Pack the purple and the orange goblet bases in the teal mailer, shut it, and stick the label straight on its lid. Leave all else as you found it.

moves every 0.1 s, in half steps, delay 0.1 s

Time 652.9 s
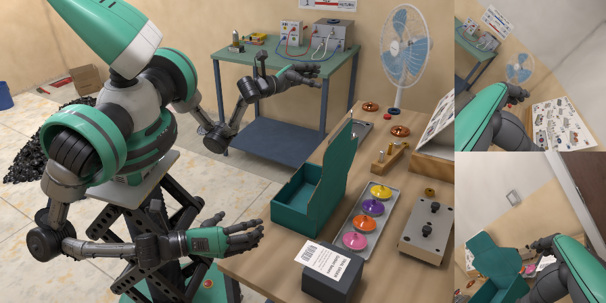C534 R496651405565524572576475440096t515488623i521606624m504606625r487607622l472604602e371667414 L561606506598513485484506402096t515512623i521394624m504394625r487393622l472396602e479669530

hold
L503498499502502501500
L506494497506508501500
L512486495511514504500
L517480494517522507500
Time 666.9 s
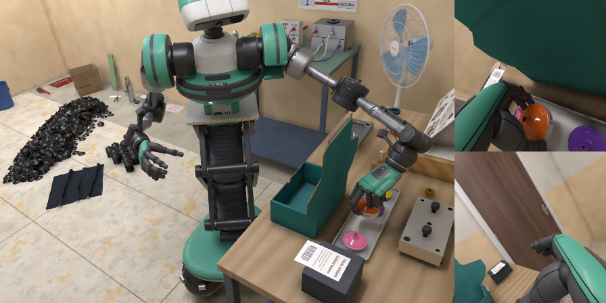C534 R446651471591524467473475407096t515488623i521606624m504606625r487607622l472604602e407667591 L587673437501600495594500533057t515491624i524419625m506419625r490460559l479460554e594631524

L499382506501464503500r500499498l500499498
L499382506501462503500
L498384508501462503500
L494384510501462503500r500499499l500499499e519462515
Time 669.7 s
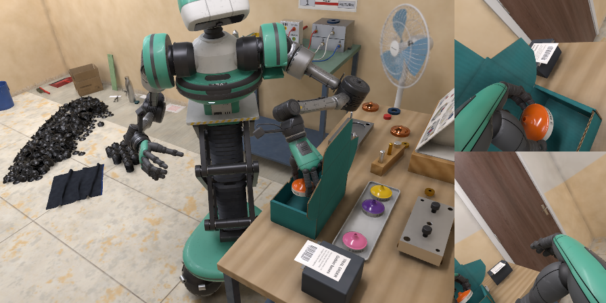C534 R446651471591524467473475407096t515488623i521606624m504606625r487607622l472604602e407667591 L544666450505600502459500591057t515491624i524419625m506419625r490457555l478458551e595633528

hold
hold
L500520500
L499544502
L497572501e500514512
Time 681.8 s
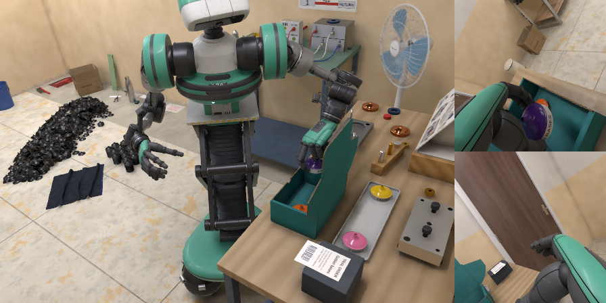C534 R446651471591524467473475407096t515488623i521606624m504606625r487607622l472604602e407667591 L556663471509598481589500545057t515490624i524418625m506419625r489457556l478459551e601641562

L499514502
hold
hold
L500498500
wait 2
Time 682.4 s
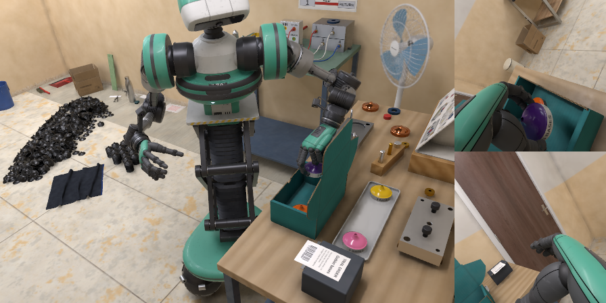C534 R446651471591524467473475407096t515488623i521606624m504606625r487607622l472604602e407667591 L556666471510598481589500545057t515490624i524418625m506419625r489457556l478459551e600643564

L500520500
L498544499
L498570499
L498582499
L497586498
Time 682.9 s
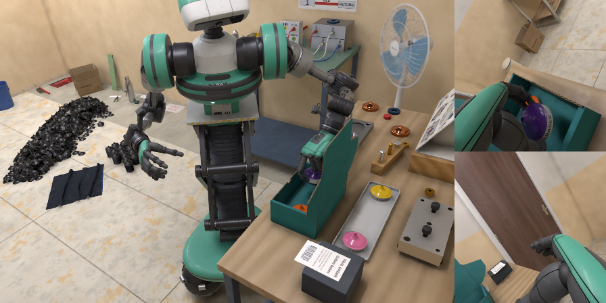C534 R446651471591524467473475407096t515488623i521606624m504606625r487607622l472604602e407667591 L556674471510598482589500545057t515490624i524418625m506419625r489457556l478459551e598645566

L497576498
L498554499
L499534502
L500516500
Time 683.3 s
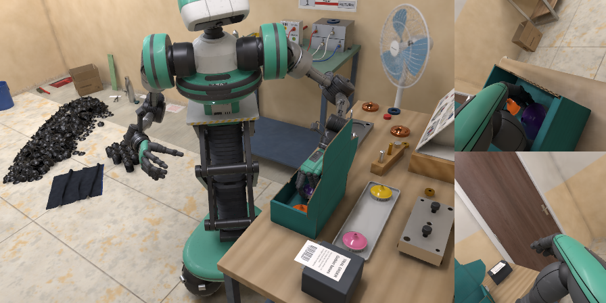C534 R446651471591524467473475407096t515488623i521606624m504606625r487607622l472604602e407667591 L556689471510598482589500545057t515490624i524418625m506419625r489457556l478459551e595648568

L500504500
hold
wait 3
Lt501487500i499507500m500507499
Lt500496500i500502500m500502500
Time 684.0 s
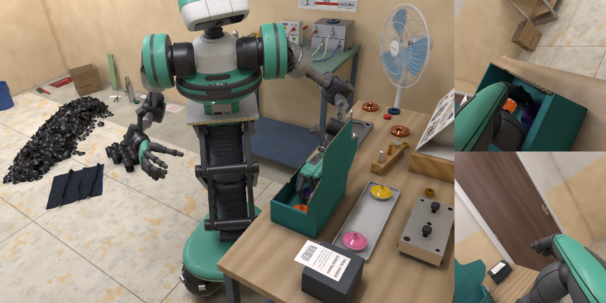C534 R446651471591524467473475407096t515488623i521606624m504606625r487607622l472604602e407667591 L556691471510598482589500545057t515490624i524418625m506419625r489457556l478459551e595649568

Lt500501500i500499500m500499500
Lt500501500i500498500
Lt500501500i500498500m500498500
L500500500t500501500i500498500m500498500
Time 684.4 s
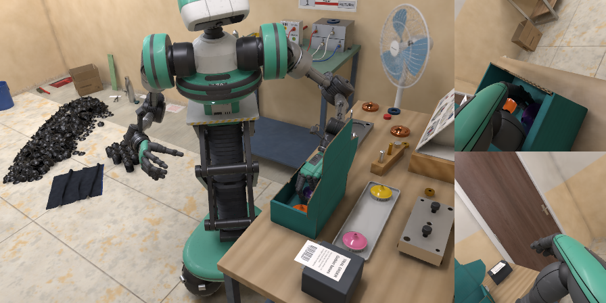C534 R446651471591524467473475407096t515488623i521606624m504606625r487607622l472604602e407667591 L556691471510598482589500545061t515493624i524416625m506417626r489457556l478459551e595649568

Lt500505500i500495500m500493500r500501501l500501501
Lt500507500i500492500m500491500r500501502
Lt500505500m500493500r500502506l501502505
Lt500502500r500501504l501501504
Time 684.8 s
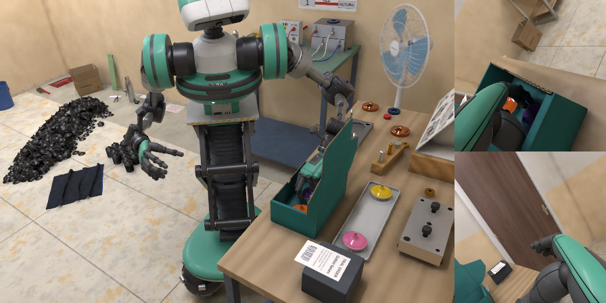C534 R446651471591524467473475407096t515488623i521606624m504606625r487607622l472604602e407667591 L556691471510598481589500545071t515497625i524411625m506411626r490458557l478459552e595649568

L500496500l501502504
L500480500r501502503l501500504
L500458500r501502503
L500430500r500501503
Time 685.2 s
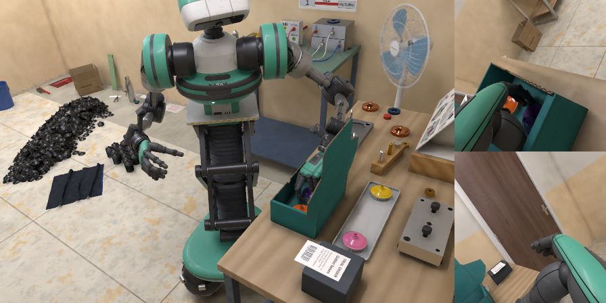C534 R446651471591524467473475407096t515488623i521606624m504606625r487607622l472604602e407667591 L556690471510598482589500545077t515499625i524408625m506408626r490460561l479461557e595649568

L500412500i499500500l500500501
L501398498r500499502l500500501
L495398493500502500500
L475410475496508500500
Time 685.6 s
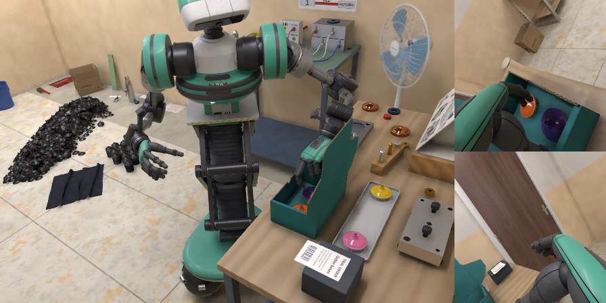C534 R446651471591524467473475407096t515488623i521606624m504606625r487607622l472604602e407667591 L556673471510598481589500545077t515499625i524407625m506408626r490461565l479461559e599644565

L453428453492514498500e508480422
L441444441490516497500e494492409
L441454441490516497500
L455466454491514500500
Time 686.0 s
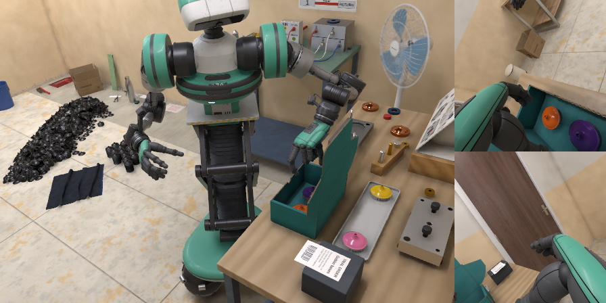C534 R446651471591524467473475407096t515488623i521606624m504606625r487607622l472604602e407667591 L548658463509597476592500538077t515499625i523407625m506407626r491460566l479461560e600640551

L469476469493510501500
L486488485
hold
hold
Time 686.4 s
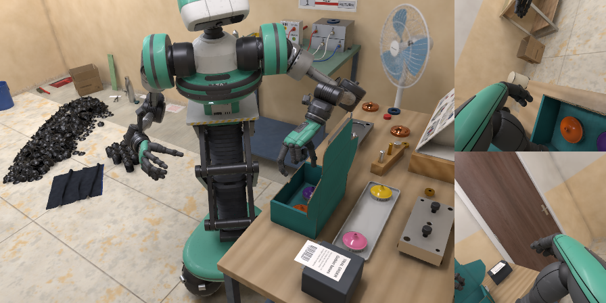C534 R446651471591524467473475407096t515488623i521606624m504606625r487607622l472604602e407667591 L541653456508596472595501532077t515499625i523407625m506407626r491460566l479461560e597641540

hold
B500499502
B500496510
B499491521
B499485532
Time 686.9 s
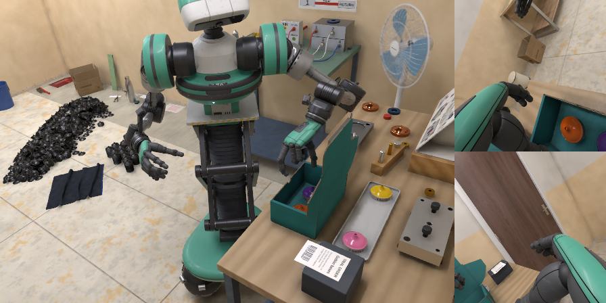C534 R447651471592524468474475407096t515488623i521606624m504606625r487607622l472604602e406667591 L542653456508596472595501533077t515499625i523407625m506407626r491460566l479461560e597641542

B499480543
B499476553
B499473562
B499470569
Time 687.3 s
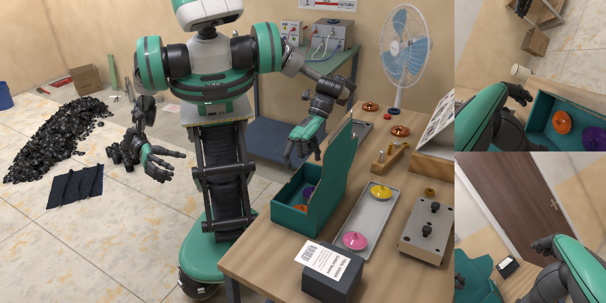C534 R451651468595524479485475404096t515488623i521606624m504606625r487607622l472604602e397667582 L547653464511596473590501543077t515499625i523407625m506407626r491460566l479461560e592641555

B499467575
B499464580
B499463584
B499462586
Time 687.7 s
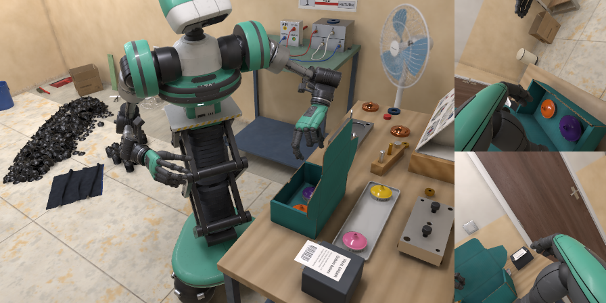C534 R459651463597524499505475403096t515488623i521606624m504606625r487607622l472604602e383667564 L554653479517596476580502561077t515499625i523407625m506407626r491460566l479461560e579641577

B499462586
B500463584
B500465581
B499467576
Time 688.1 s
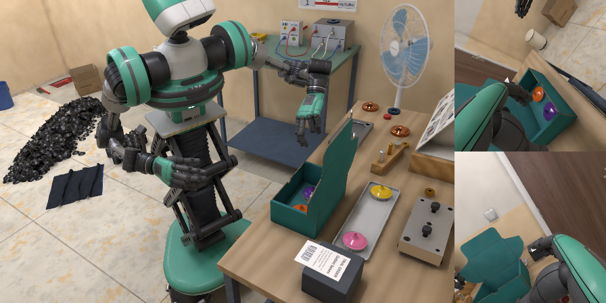C534 R469651460595524522528475407096t515488623i521606624m504606625r487607622l472604602e372667540 L558653498522595480563502578077t515499625i523407625m506407626r491460566l479461560e559641599

B499469570
B499472562
B499476553
B498481544
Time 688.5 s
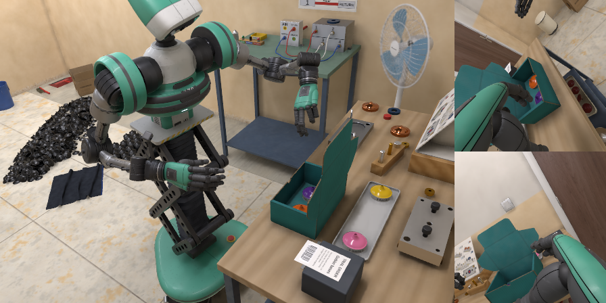C534 R479651459588524540546475415096t515488623i521606624m504606625r487607622l472604602e368667518 L558653514526595485546502589077t515499625i523407625m506407626r491460566l479461560e539641614

B499485534
B499490523
B500495511
hold
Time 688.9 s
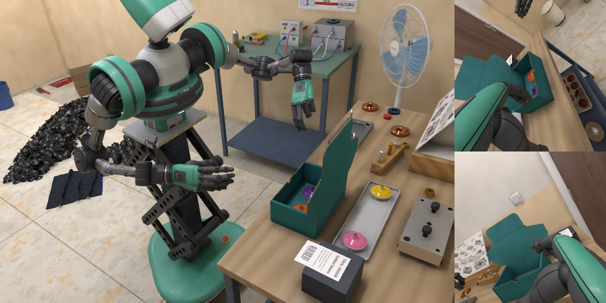C534 R484651459584524549554475420096t515488623i521606624m504606625r487607622l472604602e367667507 L556653522527595488537501593077t515499625i523407625m506407626r491460566l479461560e527641619

L502500501
hold
hold
hold
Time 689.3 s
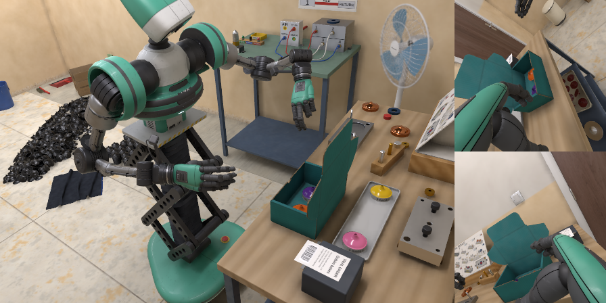C534 R484651460584524549555475420096t515488623i521606624m504606625r487607622l472604602e367667506 L557653523527596488536501593077t515499625i523407625m506407626r491460566l479461560e527641620

hold
Lt500502500i500497500m500499500r499500503
Lt500507500i499494501m499494500r499501519l501503510
Lt500511499i498489499m498490500r497480547l500495533
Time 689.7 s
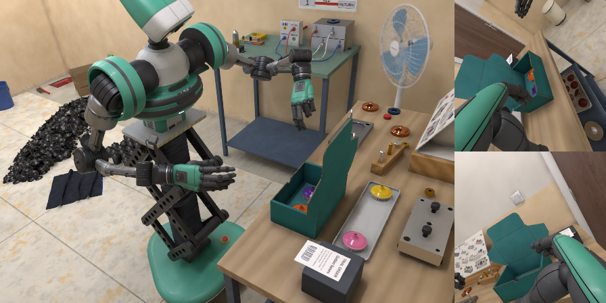C534 R484651459584524549554475420096t515488623i521606624m504606625r487607622l472604602e367667506 L557653522527596488536501593078t515500625i523407625m506407626r490460566l479461560e527641620

Lt500510499i498493500m498488500r495446552l496466547
Li499494498r498441536l491437533
Lt500503499r500457510l493441510
Lr502482499l497466494
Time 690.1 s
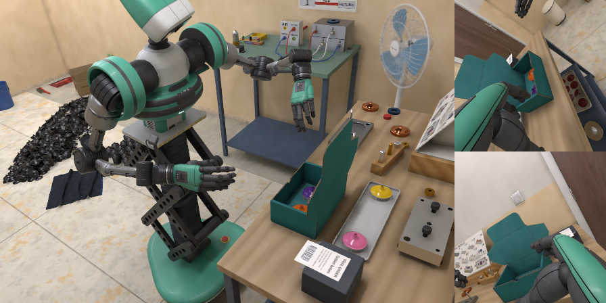C534 R484651459584524549554475420096t515488623i521606624m504606625r487607622l472604602e367667506 L557653522527596488536501593096t515511623i521397625m504395626r486416623l475430609e527641620

Lr501489498l500489494
hold
hold
hold
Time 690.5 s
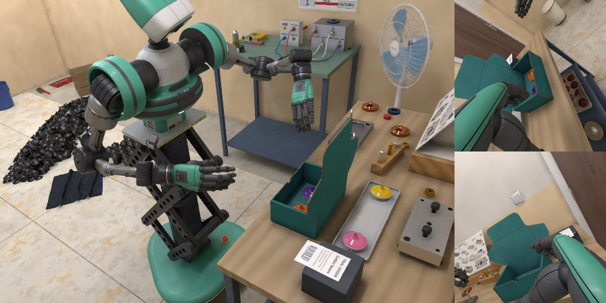C534 R484651459584524549554475420096t515488623i521606624m504606625r487607622l472604602e367667506 L557653522527596488536501593096t515513623i522394624m504394626r488395622l472398604e527641620

hold
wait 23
R513496501494502503500t500502501i500498501m500498500r500498500l500499501 L503506483499504497500t500493502i499506502m500502500r500502500l500503502
R531492502487504506500t500507501i500493501m500492500r500492500l500495503 L506512462498508495500t500487502i499513502m500507500r500507500l500508504
R553488505481506510500t500511501i500489501m500488500r500488500l500492504 L511522432495512493500t500484501i500516501m500511499r500511500l500511505
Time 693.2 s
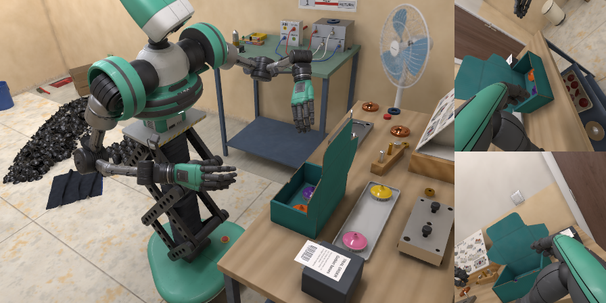C534 R486650460584526548554473420096t515489623i521604625m504605625r487605622l472604603e367667506 L557653521528595487538501593096t515509624i521398625m504395626r488395622l473401605e527641619

R569486504476508514500t500513500i500487500m500488500r500488500l500492504 L516528415494516490500t500488500m500511500r500511500l500510503
R579482506471512518500t500512500i500489500m500488500r500488500l501492504e578532473 L518534404495518488500t500491500i500510500m500512500r500511500l500511502
R583478508469512519500t500512500i500489500m500488500r500488500l501493503e582528461 L517534401494520487500t500489500i500511500m500512500r500511500l500512500
R583472508467512518500t500514500i500488500m500488500r500488500l500490502e584520449 L515532405494518487500t500487500i500512500m500512500r500511500l500505500
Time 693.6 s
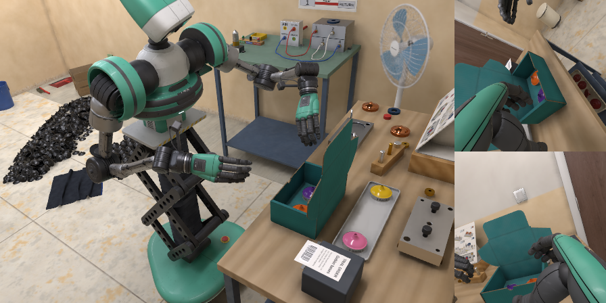C534 R500648460583542537553466422070t515504624i521589625m504590625r488590622l472594608e378673500 L560659503532593482548501588067t515494625i521414626m504410625r488409622l473415609e530645605

R583468508467510518500t500506500i500493500r500493500l500491501e590514438 L513528413494518487500i500504500m500512500r500511500l500504500
R581458507467510518500t500509500m500499500r500495500l500492500e598502424 L510522434496514491500t500497500i500504500m500505500r500506500l500502500
R581450507468510521500t500499500i500498500m500498500r500498500l500500499e611492425 L509516457497508494500t500498500m500505500r500505500
R580438509469510522500t500503500i500496500m500496500r500496500l500497500e622476415 L505506480i500503500m499500500r499504500
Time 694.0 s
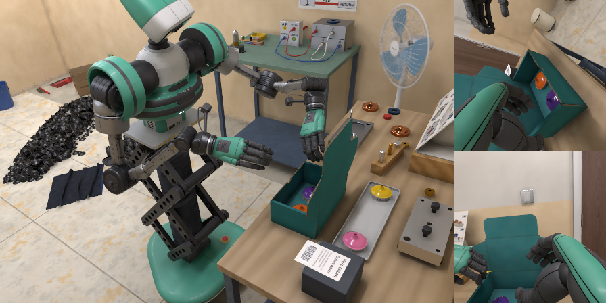C534 R516642461578559521553455428051t515515624i521580625m504581625r488580622l473582609e396675488 L563665488536590475557500582046t515483625i521423626m504422625r488421622l473422609e531647591

R583430508469508522500t500507499i500495499m500496499l500497500e631458418 L501500494t500492498i500505499m500503499
R582430501470506524500t501520497i500489499m500494499r500498500e627436409 Lt500499500i500501500m500501500
R585434493470504524500t500501500i500499500m500499500e619416409 Li500499500m500502500
R584442481472504525500t500494501i500502501e607404420
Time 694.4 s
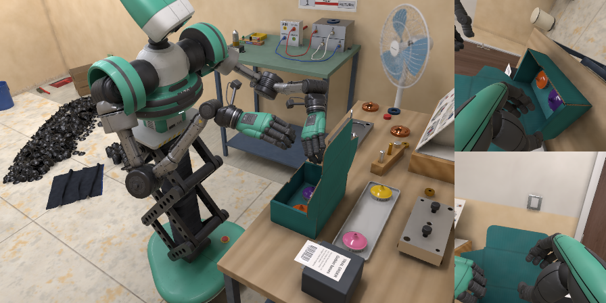C534 R533629461567574503557450435032t516527623i521572625m504576625r488577622l473579609e422668471 L563665486537589474557500582039t515479624i521426625m504424625r487424622l473422609e531647588

R586448478472502525500e598398436
R588450474474502526500e589390449
R587456471474502526500t500499500e577380457
R581458470475502525500e564378468
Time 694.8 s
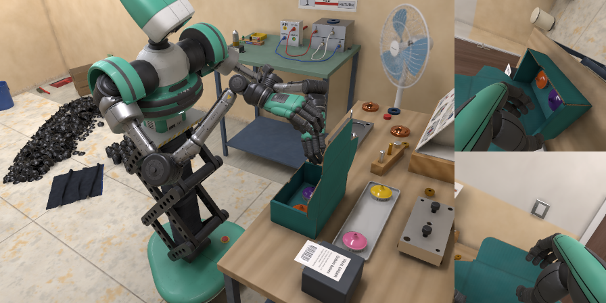C534 R550620455552584486565450442044t515517624i521576626m504576625r488577622l473579609e442647457 L563665486537589474557500582042t515481625i521425625m504425625r487424622l473422609e531648588

R571464471477502521500e556396486
R553474479484500516500e544430504
R536484488490500510500e530460512
R519490495
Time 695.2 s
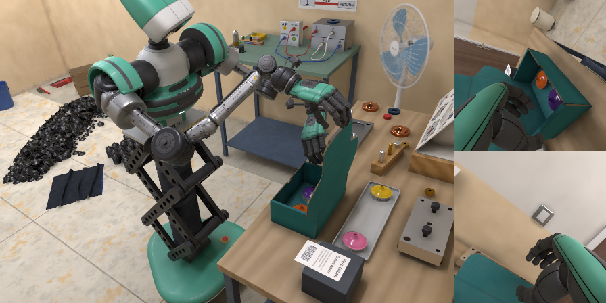C534 R562613450539588473571453448044t515518624i521576626m504576625r488577622l473579609e454626454 L563665486537589474557500582042t515482625i521425625m504425625r487424622l473422609e531648588

R507496499
hold
hold
hold
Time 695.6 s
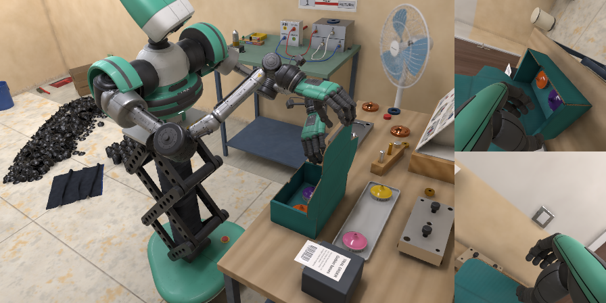C534 R564613449538588472572452449044t515518624i521576626m504576625r488577622l473579609e456624455 L563665486537589474557500582042t515482625i521425625m504425625r487424622l473422609e531647588

R499514502t500505500i500494500m500495500r500495500l500495500 L500516500t500495500i500505500m500505500r500506500l500505500
R499530502 L500532500
R497544501t500505500i500494500m500495500r500495500l500495500 L499548502500502500500t500495500i500505500m500505500r500506499
R498546499t500504500i500493500m500495500r500495500l500495500 L499550502t500495500i500505500m500505500r500506499l500505500
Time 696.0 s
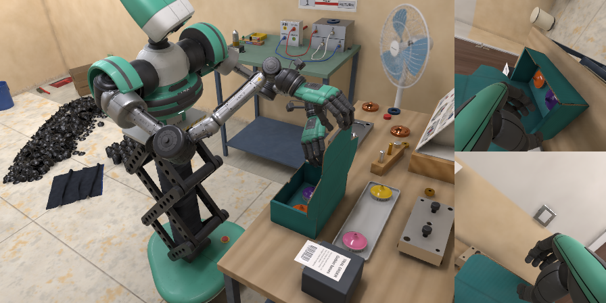C534 R564616449539588472572452449035t515521624i521571626m504572625r488573622l473575609e455626455 L563669486537589474557500582034t515478625i521429625m504429625r487429622l472427609e530648589

R498540499t500504500i500493500m500495500r500495500l500495500 L500544500t500495500i500505500m500505500r500506500l500505500
R499530502t500504500i500493500m500495500r500495500l500495500 L500534500t500495500i500505500m500505500l500505500
R499514502t500504500i500493499m500495500r500495500l500495500 L500518500t500495500i500505500m500505500r500505500l500505500
Rt500504500i500493499m500495500r500495500l500495500 Lt500495500i500505500m500505500r500506500l500505500
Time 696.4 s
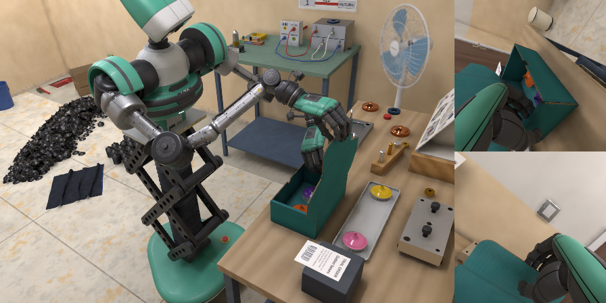C534 R564624449539588472572452449024t515526624i521563626m504566625r488567622l473569609e453630455 L563678486537589474558500581022t515472625i521435625m504435625r487436622l472432609e528651590

Rt500505500i500494500m500495500r500495500l500495500 Lt500495500i500505500m500505500l500505500
R500500500t500505500i500496500m500495500r500495500l500495500 Lt500495500i500505500m500505500r500505500l500505500
Rt500505500i500495500m500495500r500495500l500495500 Lt500495500i500505500m500505500r500506500l500505500
Rt499505500i500494500m500495500r500495500l500495500 Lt500495500i500506500m500505500r500506500l500505500
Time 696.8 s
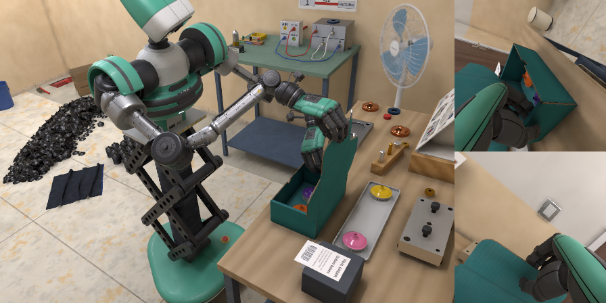C534 R564624449539588472572452449012t516531625i521556626m504560625r488561622l473563609e453631455 L563678486537589474558500581010t515466625i521441626m504441625r487442622l472438609e528651590

Rt499505500m500495500r500494500l500495500 Lt500494500i500506500m500505500r501501500l500506500
Rt500505500m500495500r500494500l500495500 Lt500497499i500502499m500501499r501502499l500506500
Rt500501500i500498499m500495500r500494500l500495500 Lt501490497i500504498m500501499r501503499
R500500500498500499500t500505498i500495498m500500499r500494500l500493500 Lt501484494i499507497m500503498r500503499
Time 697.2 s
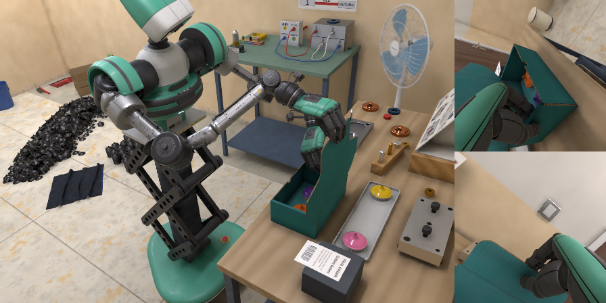C534 R564624449539588472572452449005t515534625i521553626m504554625r488554622l472557609e453631455 L563678486537589474558500581007t515465625i521443626m504443626r488444622l472446609e528651590

R497502501497500494500t501512496i499492497m500500499r500494500l500499500 Lt502481492i499509496m500505497
R495504502492500486500t502519493i499491497m500499498l501498499 Lt502482493r500504498
R491506504486500480500t502521493i499492497m500497499r501496498l502497499 Lt502482493i499510496m501506497l501501500
R490508506482500476500i499491497r501495497l501498499 Lm501506498
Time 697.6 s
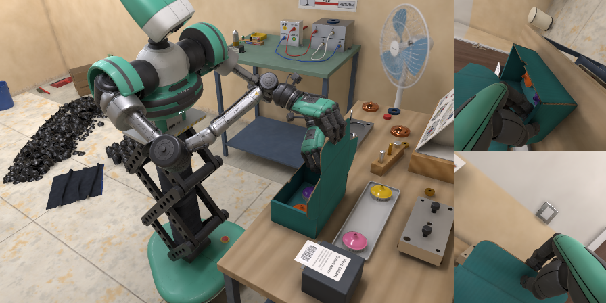C534 R563624450544584469569446451002t515535624i521550626m504553624r487550623l472555610e451632454 L563678486537589474558500581005t515463624i521444625m503443625r487444622l472447609e528651590

R486510508481502473500t502519494e465534489 Lr501503499
R485514510480502470500r501496498l501498499e462536490 Li500510497
R482516511479502468500i499488495
R482520511479500468500
